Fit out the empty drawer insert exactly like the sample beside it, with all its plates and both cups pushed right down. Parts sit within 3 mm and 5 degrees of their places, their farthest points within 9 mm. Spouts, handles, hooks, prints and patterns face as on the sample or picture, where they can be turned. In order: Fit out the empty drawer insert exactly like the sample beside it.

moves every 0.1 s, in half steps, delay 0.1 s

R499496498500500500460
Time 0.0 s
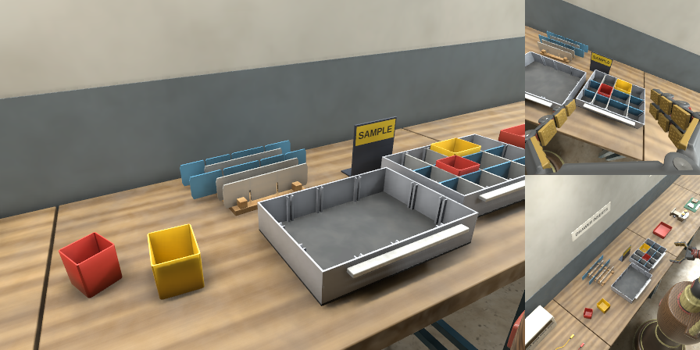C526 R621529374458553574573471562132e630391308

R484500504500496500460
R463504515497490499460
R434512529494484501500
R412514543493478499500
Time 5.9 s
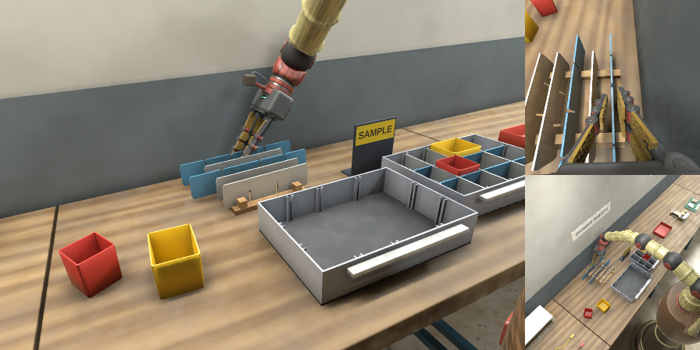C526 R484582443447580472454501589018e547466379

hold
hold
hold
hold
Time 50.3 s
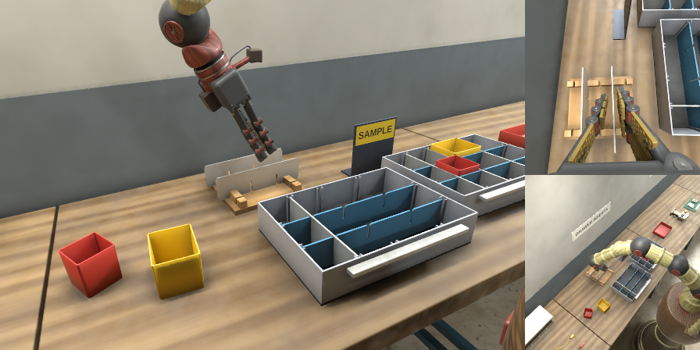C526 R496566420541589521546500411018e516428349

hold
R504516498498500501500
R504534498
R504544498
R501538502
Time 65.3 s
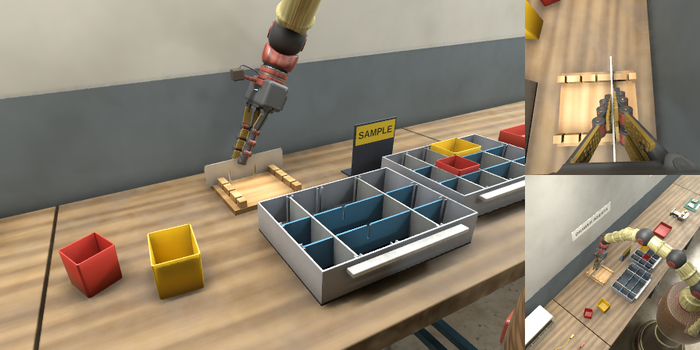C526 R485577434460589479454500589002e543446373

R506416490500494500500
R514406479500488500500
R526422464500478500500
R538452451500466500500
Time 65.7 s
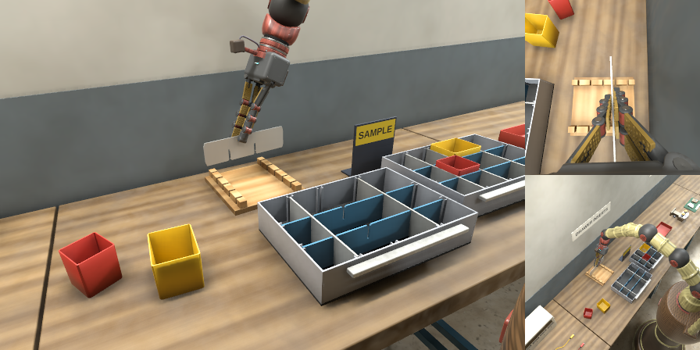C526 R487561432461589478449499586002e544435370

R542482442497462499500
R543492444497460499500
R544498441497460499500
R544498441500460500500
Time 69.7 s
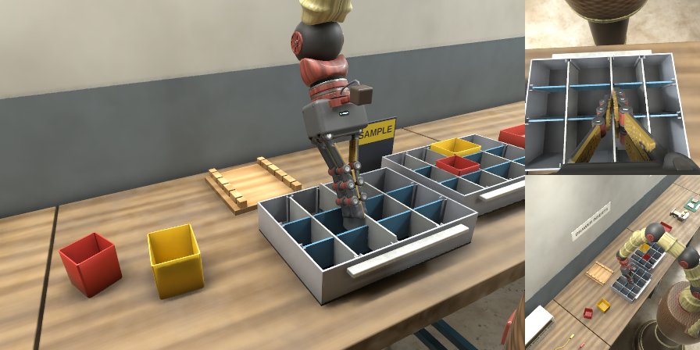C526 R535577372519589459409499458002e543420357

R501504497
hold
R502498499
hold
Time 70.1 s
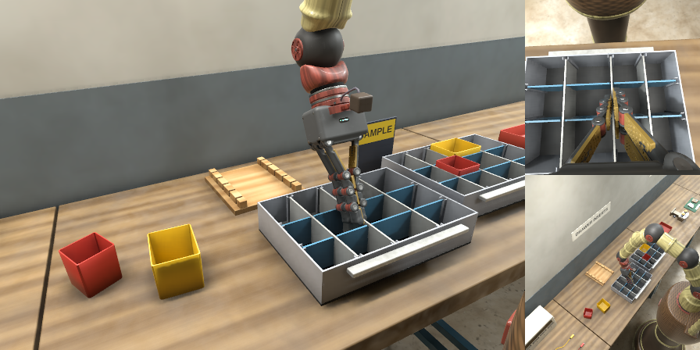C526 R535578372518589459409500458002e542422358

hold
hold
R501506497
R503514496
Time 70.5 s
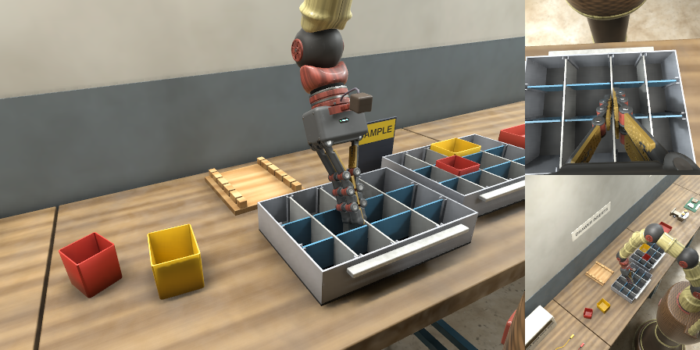C526 R535579372518589459409500458002e542423358

R503514496
hold
R503508496
R501504497
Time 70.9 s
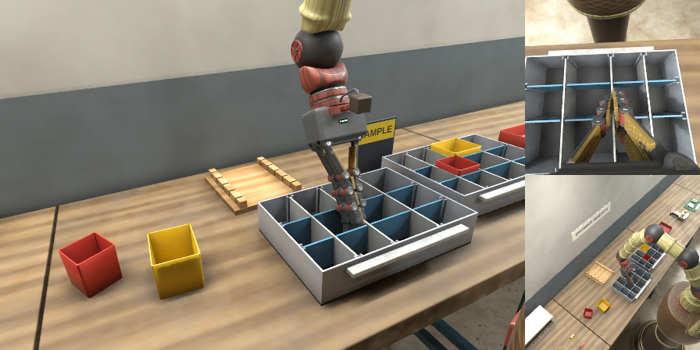C526 R535579372519589458409500458002e542424359

R501502497
hold
hold
R501498497
R501494497
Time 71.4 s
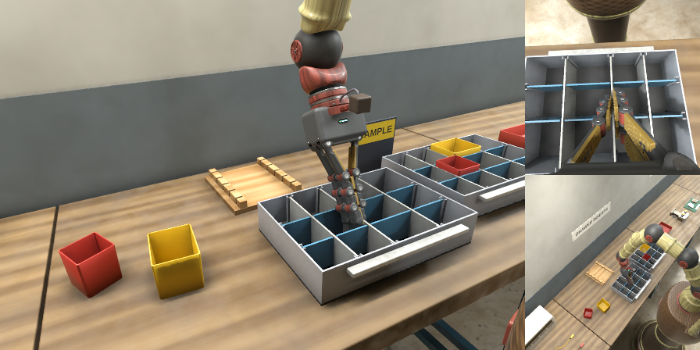C526 R535579372519589459409500458002e542423358

hold
hold
hold
R502496499
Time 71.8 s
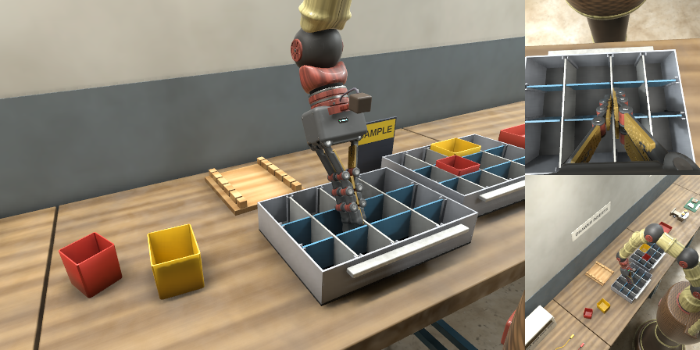C526 R535579372518589459409500458002e542423358

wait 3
R502498499
hold
hold
R502496499
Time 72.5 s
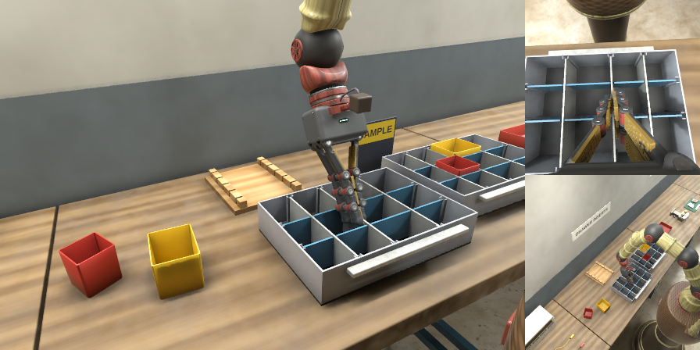C526 R535579372518589459409499458002e542423358

hold
hold
R502494499
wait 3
R502484499
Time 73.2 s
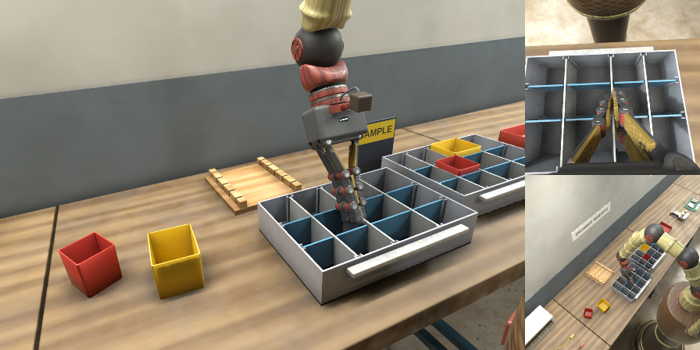C526 R535578372518589459409499458002e542422358

R502470499
R502452499
R502442499
R504436498
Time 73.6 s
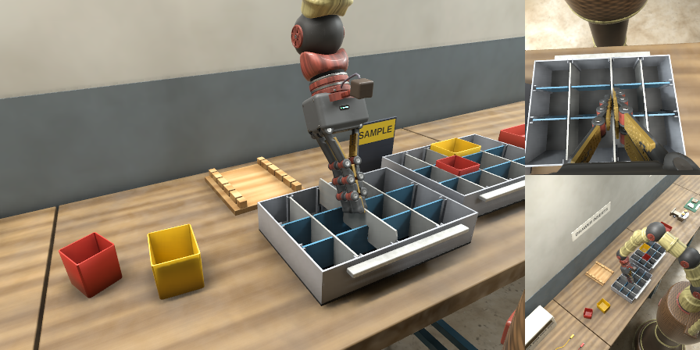C526 R535570372518589459409499458002e544416355

R502438499
R502448499
R502462499
R502478499
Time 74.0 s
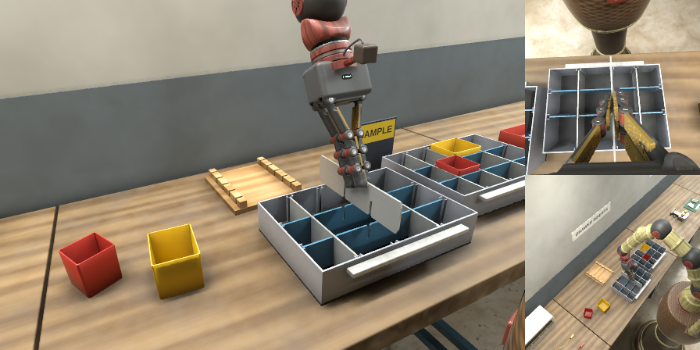C526 R535561372518589459409500458002e546410351

hold
hold
hold
R501512497
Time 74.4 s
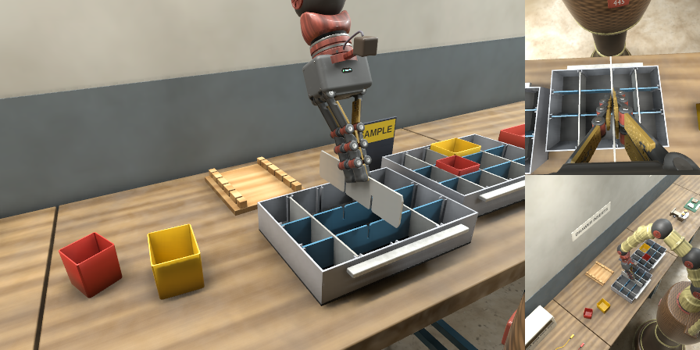C526 R535559372519589459409500458002e546408350

R500526496499500498500
R500528496
R499520498
R501518497503500501500
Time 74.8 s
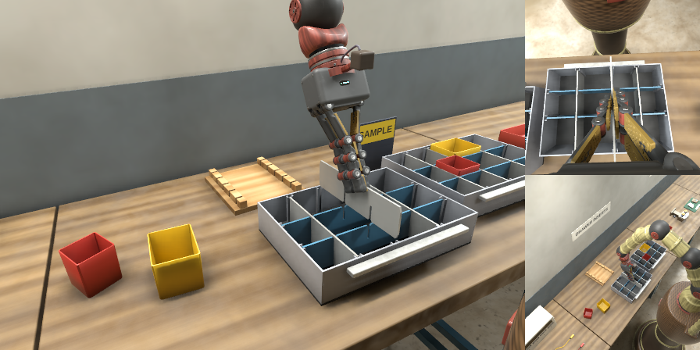C526 R535564372519589458409500458002e545412352

R503522496
R503530496
R502538499
R500542500
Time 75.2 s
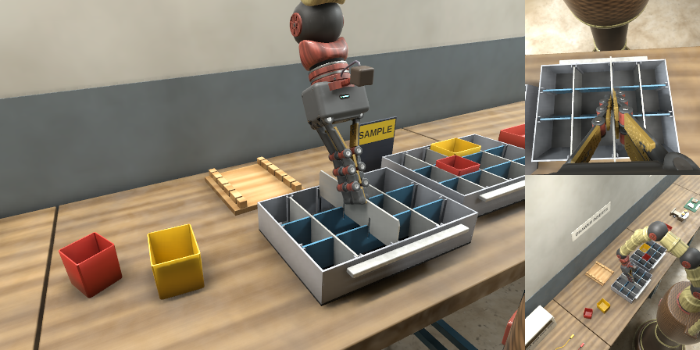C526 R535571372519589459409500458002e543417355

R500538500
R502528499
R502516499
R502508499
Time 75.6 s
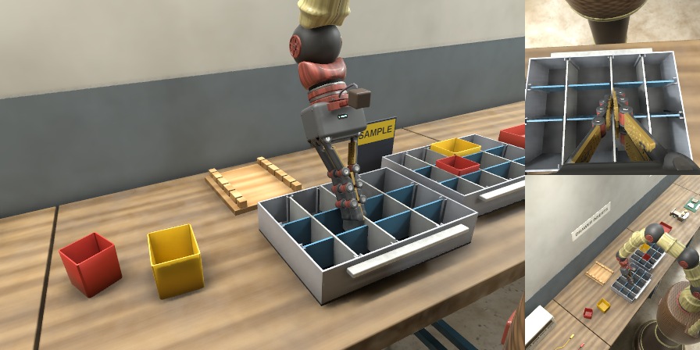C526 R535577372519589459409500458002e542422357

hold
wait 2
R502496499
R502494499
R502492499
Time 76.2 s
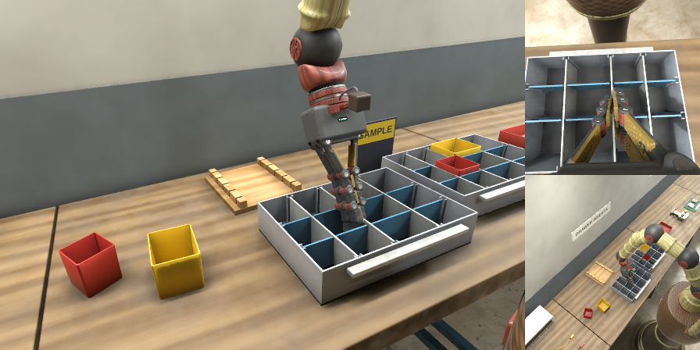C526 R535578372519589459409500458002e542422358

hold
hold
R502506499
R503518496
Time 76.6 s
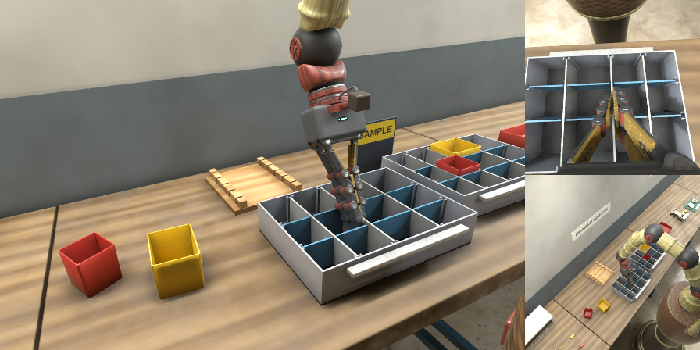C526 R535578372519589459409500458002e542422358

R503518496
hold
R503508496
R501502497
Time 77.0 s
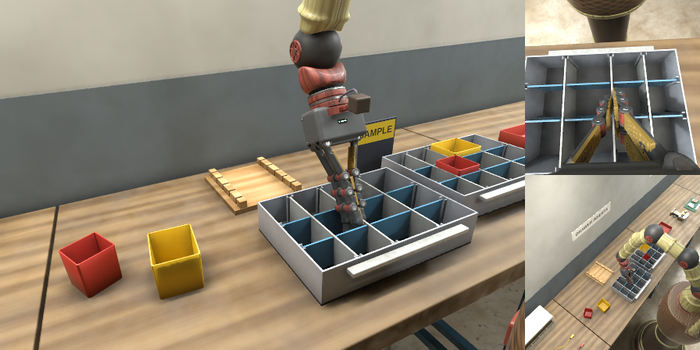C526 R535579372519589459409500458002e542424358

hold
hold
R502502499500500500510
R502502499500500500508
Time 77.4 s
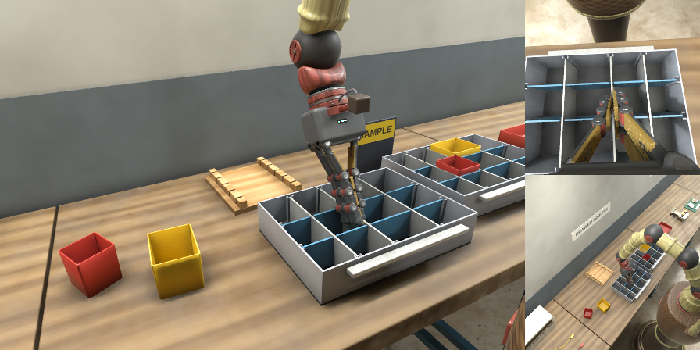C526 R535579372519589459409500458002e542423358

hold
hold
R503498496
hold
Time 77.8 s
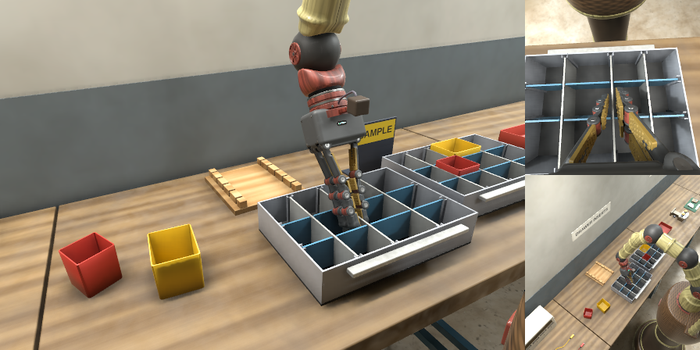C526 R535580372519589459409500458014e542424358

hold
hold
hold
hold
R502474499500500500540
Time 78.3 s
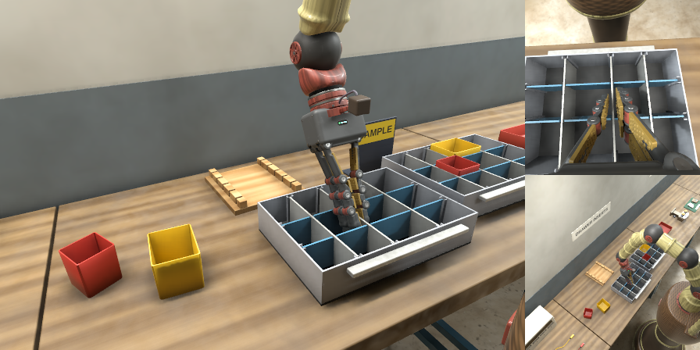C526 R535579372519589459409500458014e542424358

R497446499501500502540
R479422495504496503540
R456418489505494502540
R426436484508490503540
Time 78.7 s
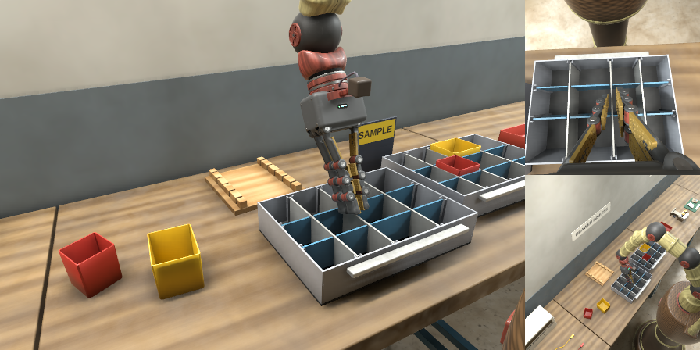C526 R532569372519590461410500457019e542413351

R403460482510488506540
R393482481510486506540
R392490482511486508537
R393494481511486508500
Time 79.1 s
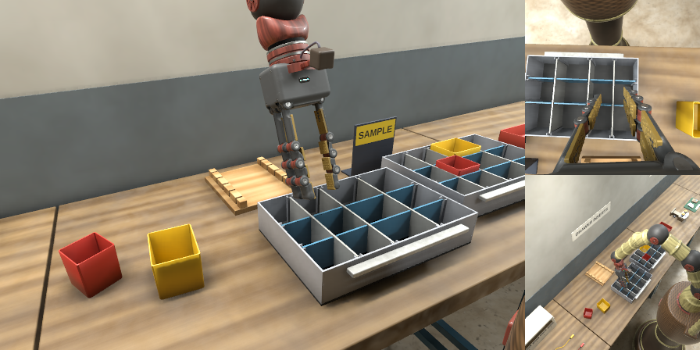C526 R515562369519593468413501450048e534409344

R393496481512486510500
R393496481512484510500
R395498480512486510500
R393496481512486510500
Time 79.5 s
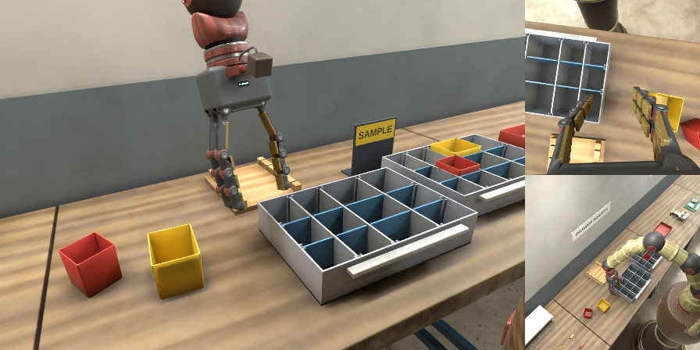C526 R490561364517596479420501440076e521410333

R393498481511486512500
R394496482511486512500
R396498481511486512500
R395498480510484511500
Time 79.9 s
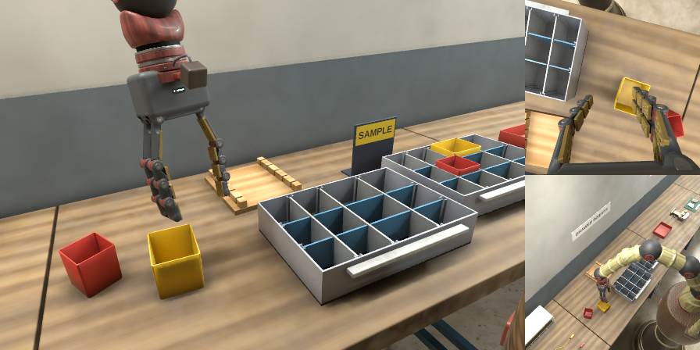C526 R468561360512599488426501432076e512412326

R393498481508484512500
R392500483509486513500
R399504482509486513500
R410512483508488512500
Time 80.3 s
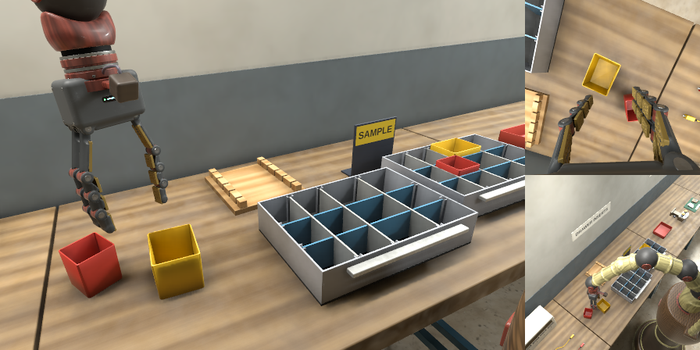C526 R445562356506600496434501425076e503417321

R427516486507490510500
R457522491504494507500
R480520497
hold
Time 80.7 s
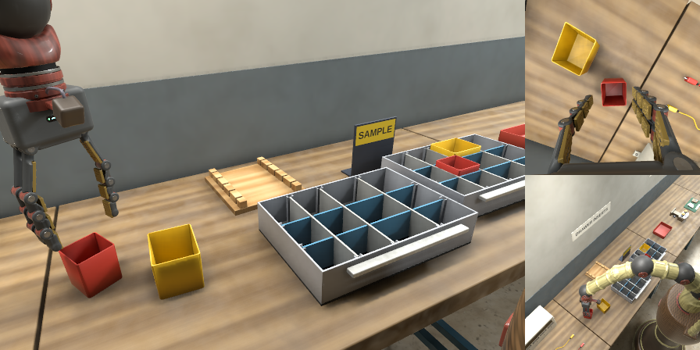C526 R432566354502600500439501421076e498422318

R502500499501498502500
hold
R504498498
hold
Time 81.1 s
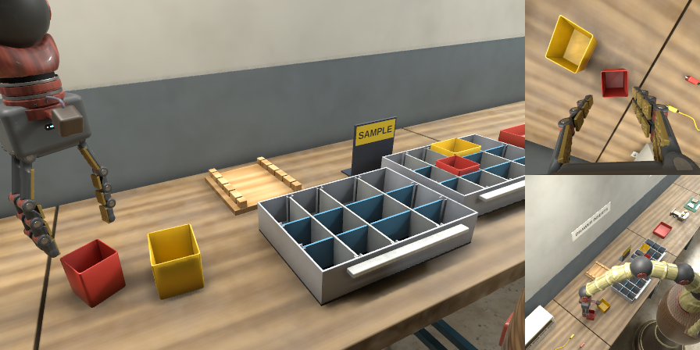C526 R431567354501600500440500420076e497423318

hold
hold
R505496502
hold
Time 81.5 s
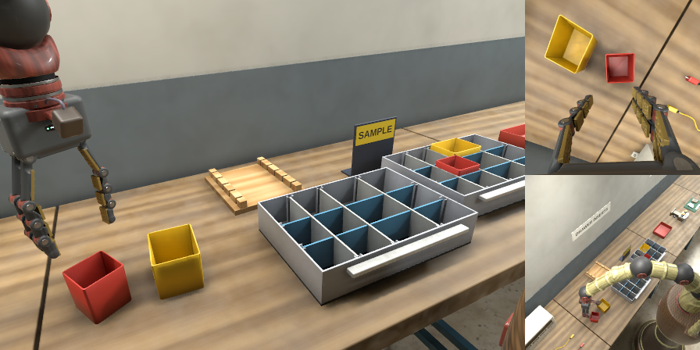C526 R431568354501600500440500420076e497423319

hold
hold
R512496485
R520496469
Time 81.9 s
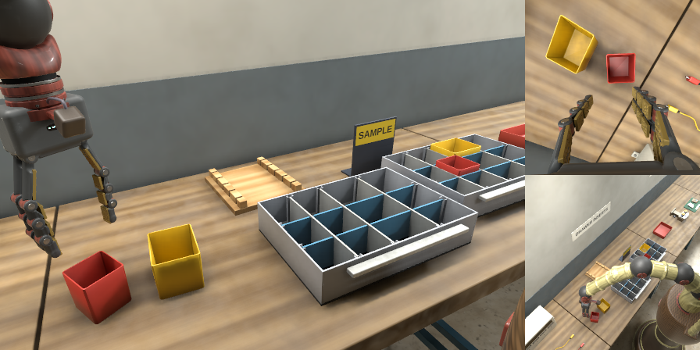C526 R432568354501600500439500420076e497423319

R533496454499502503500
R538498447
R534506453
R522512468
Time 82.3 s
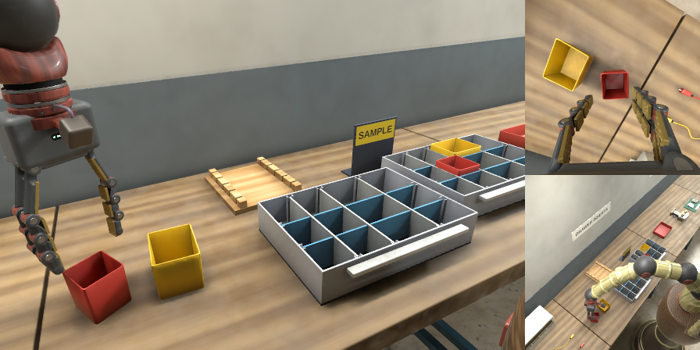C526 R439568344499600500439500421076e500418314

R511522486
R505526497
R504522500
R504512500
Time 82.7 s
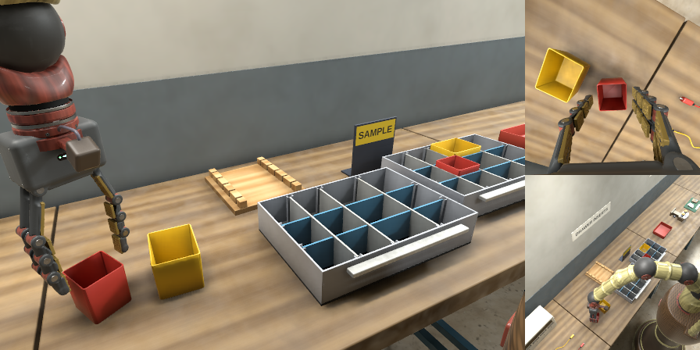C526 R440574342500600500439500421076e498421314

R504504498
hold
hold
hold
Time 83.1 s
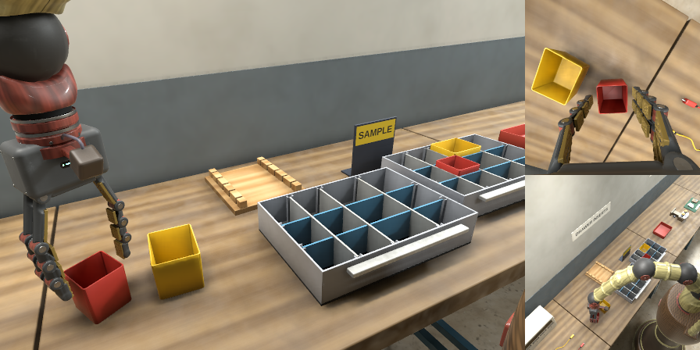C526 R440575342500600500439499421076e498421314

hold
hold
hold
R502494499
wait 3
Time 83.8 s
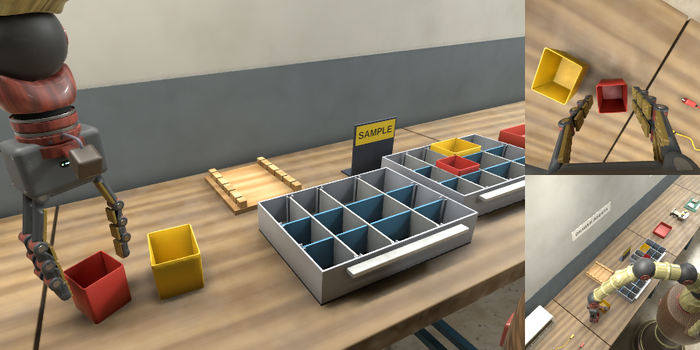C526 R440574342500600500439499421076e498421314

R504496498500500500476
hold
hold
hold
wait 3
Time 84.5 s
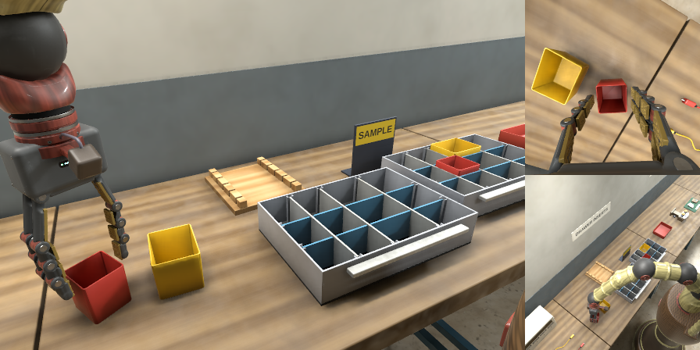C526 R440574342500600500439500421068e498421314

hold
hold
hold
R503492501500500500494
R503472501
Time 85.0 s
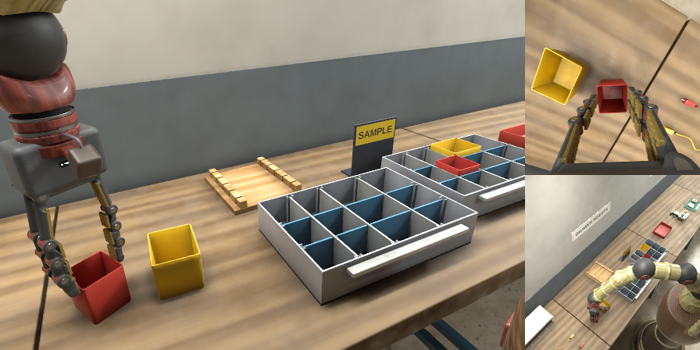C526 R440574342500600500439500421057e498421314

R504444500
R510414502500498500500
R524400503500494500500
R552412514500482500500
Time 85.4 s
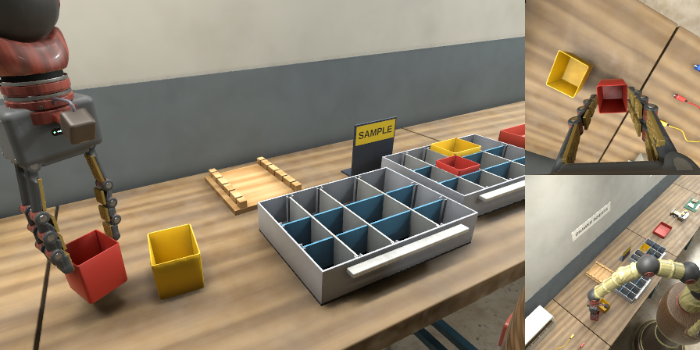C526 R441563342499600500440500420057e502415312

R583438522499472498500
R605468529499464498500
R611486533499462498500
R615498531501462497500
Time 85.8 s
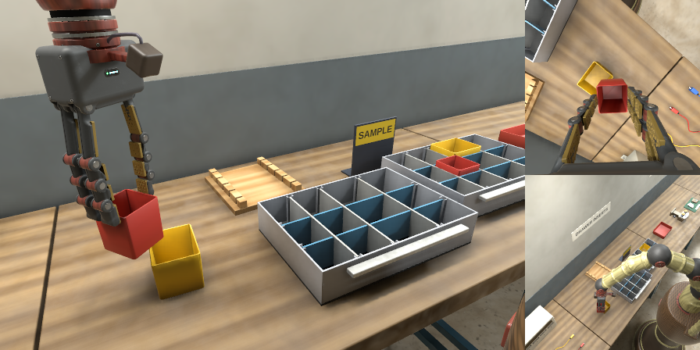C526 R460552348499600499460499408057e517400314

R613498532502462499500
R612498530502460499500
R613496532502460499500
R615496531501462497500
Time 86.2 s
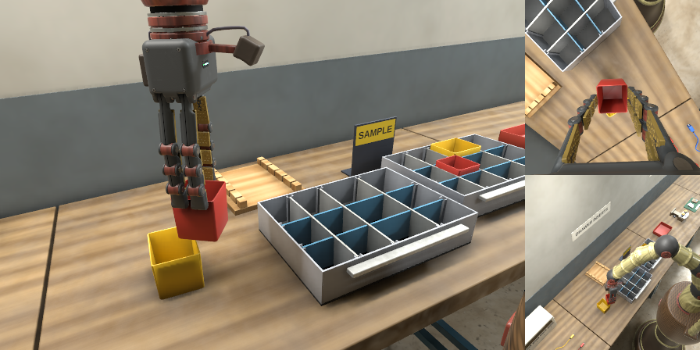C526 R480552354499600499484499401057e525396317

R613496532501462497500
R613498532501462497500
R613500532502460499500
R613500532502460499500
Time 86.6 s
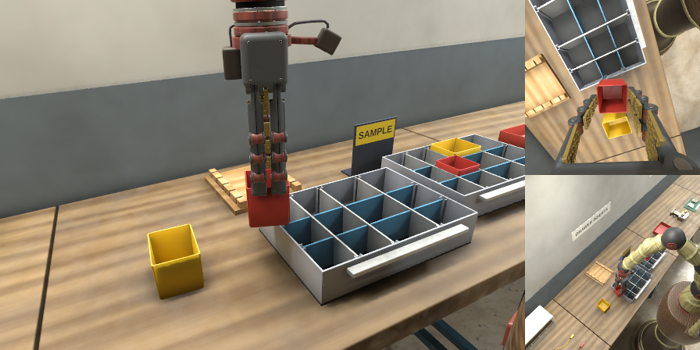C526 R505552361499600499515500401057e540392322

R610502531502462499500
R599510526501468497500
R581516521501474497500
R552520514501482497500
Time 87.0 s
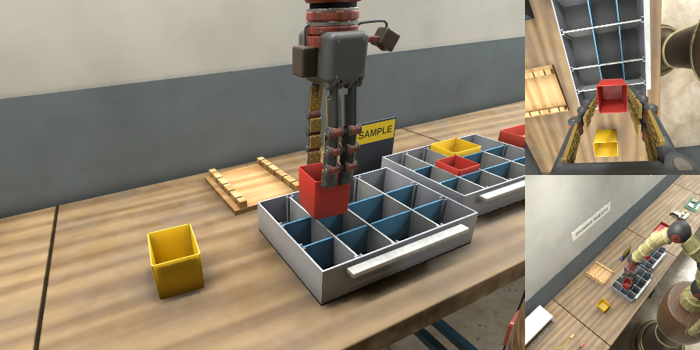C526 R523553366499600500536500407057e548391325

R529520508501490497500
R510512502
R504504498500500500500
hold
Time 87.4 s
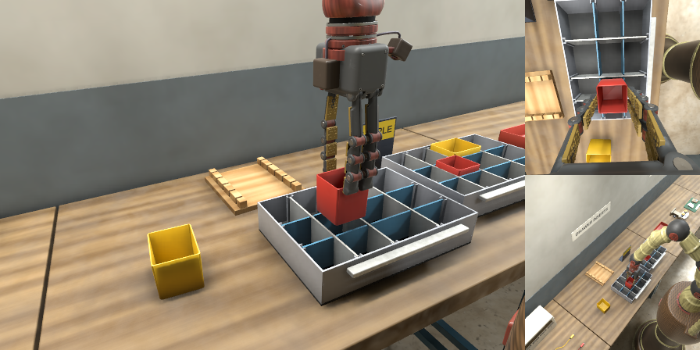C526 R528557368500600500542500409057e550393329

hold
R502504499
R500512500
R500522500
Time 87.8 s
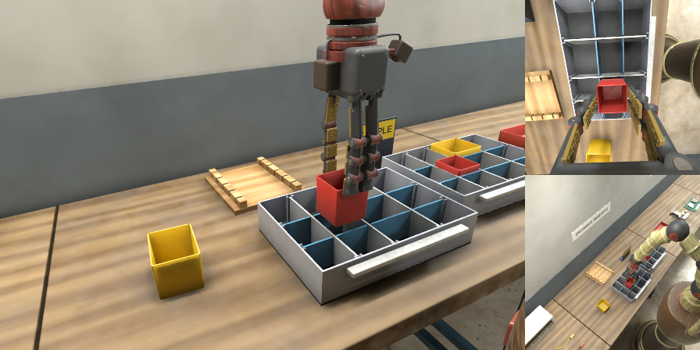C526 R528558368500600500541500409057e550393329

R500530500
R502538499
R504546498
R504546498
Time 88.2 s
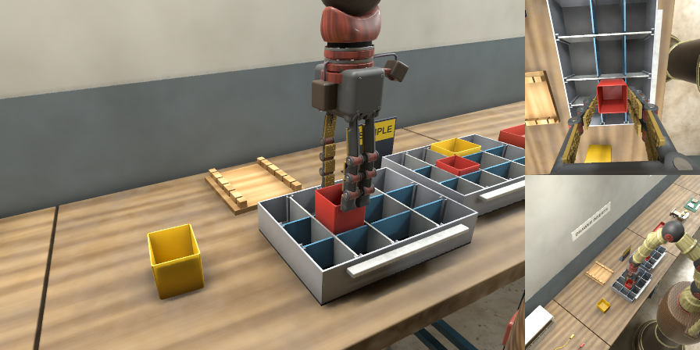C526 R528565368500600499541499409057e548398333

R502542499
R500530500
R503520496
R502508499
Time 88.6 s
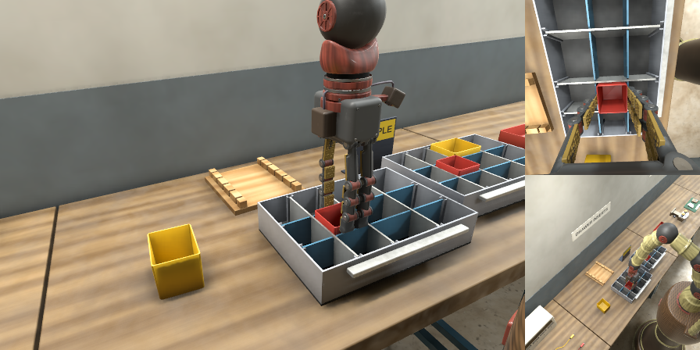C526 R528573368500600499541499409057e545405339

hold
Re492504520
hold
hold
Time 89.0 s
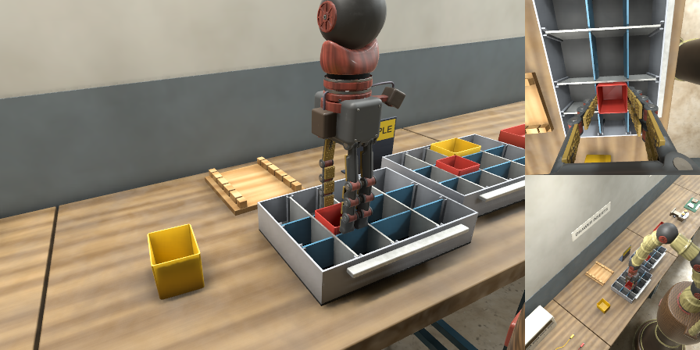C526 R528573368500600499541499409057e544405340

R502506499501500502540
R502506499501500502540
R502506499500500500540
R502506499500500500540
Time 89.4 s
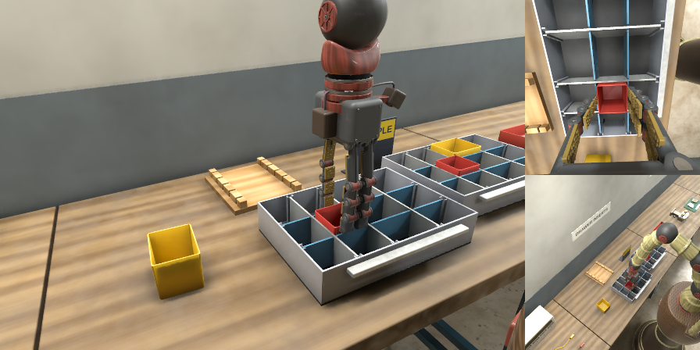C526 R528573368500600499541500409057e544405340

R502506499500500500540
R504498498500500500540
R504496495501500502534
hold
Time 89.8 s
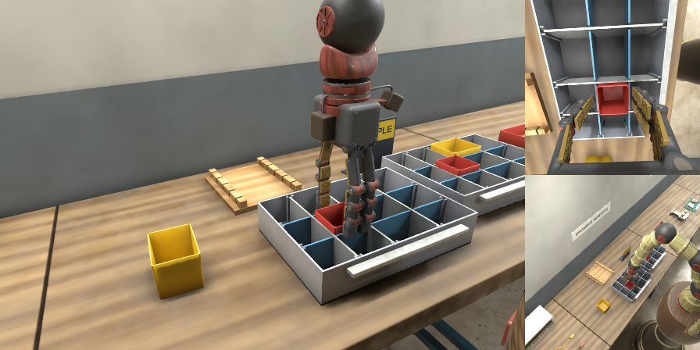C526 R528575368500600499541499409084e544406340

hold
hold
R500494500
R500472500
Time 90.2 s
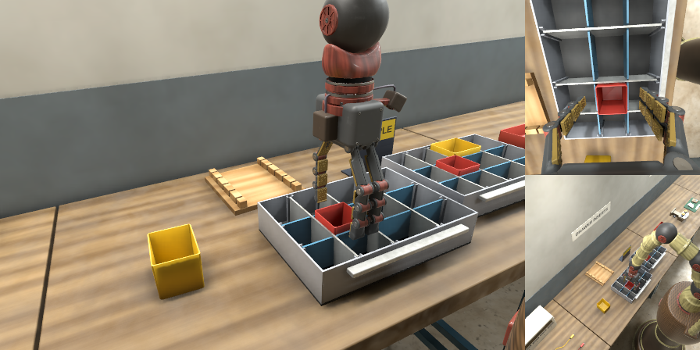C526 R528574368499600500541500409102e544405340

R496448497
R467436492
R434444482499502498500
R404462480
